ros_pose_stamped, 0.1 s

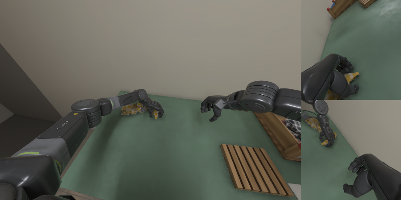R 460 -176 233, 0 0 -100, 91 42 0, 41, tips 15 19 125, 21 75 125, 4 75 126, -13 76 121, -28 77 109. L 581 86 14, 0 0 -100, -31 95 0, 43, tips 14 -18 124, 21 -75 125, 4 -76 125, -13 -77 122, -28 -78 109. Base. Head 12 42. Camera 74 16 632, 73 16 -67, 21 -98 0
right_pose: {position: {x: 0.4603, y: -0.1759, z: 0.2333}, orientation: {x: 0.536, y: 0.844, z: 0.001, w: 0.001}}
right_gripper: {position: 0.0412}
right_thumb: {thumb_x: 0.0148, thumb_y: 0.0187, thumb_z: 0.1245}
right_index: {index_x: 0.0209, index_y: 0.0748, index_z: 0.1254}
right_middle: {middle_x: 0.0036, middle_y: 0.0752, middle_z: 0.1257}
right_ring: {ring_x: -0.0130, ring_y: 0.0756, ring_z: 0.1214}
right_little: {little_x: -0.0279, little_y: 0.0773, little_z: 0.1089}
left_pose: {position: {x: 0.5807, y: 0.0860, z: 0.0145}, orientation: {x: -0.155, y: 0.988, z: 0.002, w: 0.002}}
left_gripper: {position: 0.0426}
left_thumb: {thumb_x: 0.0145, thumb_y: -0.0179, thumb_z: 0.1243}
left_index: {index_x: 0.0212, index_y: -0.0752, index_z: 0.1251}
left_middle: {middle_x: 0.0038, middle_y: -0.0757, middle_z: 0.1251}
left_ring: {ring_x: -0.0129, ring_y: -0.0769, ring_z: 0.1220}
left_little: {little_x: -0.0277, little_y: -0.0784, little_z: 0.1088}
base: {forward: 0.0000, left: 0.0000, turn_left: 0.000}
head: {pan: 0.211, tilt: 0.732}

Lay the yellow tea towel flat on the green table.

right_pose: {position: {x: 0.4606, y: -0.1759, z: 0.2331}, orientation: {x: 0.536, y: 0.844, z: 0.000, w: 0.001}}
right_thumb: {thumb_x: 0.0149, thumb_y: 0.0185, thumb_z: 0.1245}
right_index: {index_x: 0.0209, index_y: 0.0742, index_z: 0.1254}
right_ring: {ring_x: -0.0130, ring_y: 0.0757, ring_z: 0.1214}
right_little: {little_x: -0.0278, little_y: 0.0772, little_z: 0.1089}
left_pose: {position: {x: 0.5802, y: 0.0867, z: 0.0116}, orientation: {x: -0.155, y: 0.988, z: 0.003, w: 0.001}}
left_gripper: {position: 0.0447}
left_thumb: {thumb_x: 0.0150, thumb_y: -0.0173, thumb_z: 0.1243}
left_index: {index_x: 0.0212, index_y: -0.0758, index_z: 0.1253}
left_middle: {middle_x: 0.0039, middle_y: -0.0760, middle_z: 0.1252}
left_ring: {ring_x: -0.0128, ring_y: -0.0762, ring_z: 0.1220}
left_little: {little_x: -0.0277, little_y: -0.0785, little_z: 0.1088}
base: {forward: -0.0001, left: 0.0000, turn_left: 0.000}
